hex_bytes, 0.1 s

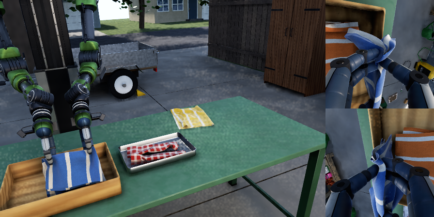R -423 487 731, 14 93 -34, -35 37 86, 0, tips 0 -7 143, 12 9 145, -12 8 145. L -298 483 781, 17 90 -40, 34 -43 -83, 0, tips 0 7 142, 12 -9 145, -12 -8 145. Base. Camera 673, -2 39 92, 100 5 0

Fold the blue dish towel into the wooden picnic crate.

80383885C8328047FEFFF8008008008008008008008008008027B385B7CA7FE7FDFFF800800800800800800800800800800800800
